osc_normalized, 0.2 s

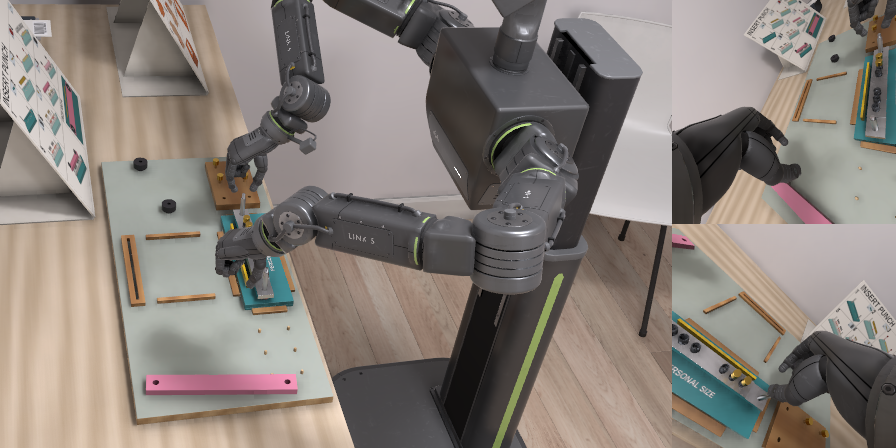R 468 -87 125, 0 0 -100, 100 -1 0, 12, tips 13 22 105, 12 56 106, 5 37 62, -9 34 54, -18 33 49. L 536 199 172, 1 0 -100, -76 65 -1, 18, tips 12 -18 104, 13 -60 106, 6 -37 62, -9 -34 55, -18 -33 50. Base. Camera 827 1305 1208, -29 -73 -62, -96 26 14

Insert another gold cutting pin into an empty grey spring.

[0.034, -0.296, -0.003, 0.000, 0.000, 0.000, 0.70, 0.000, 0.000, 0.000, 0.000, 0.000, 0.000, 0.000, 0.000, 0.000, 0.000, 0.000, 0.000, 0.006, -0.004, 0.007, 0.000, -0.004, 0.001, 0.000, 0.000, 0.000, 0.55, 0.000, 0.000, 0.000, 0.000, 0.000, 0.000, 0.000, 0.000, 0.000, 0.000, 0.000, 0.000, 0.000, 0.000, 0.000, 0.000, 0.000, 0.000]
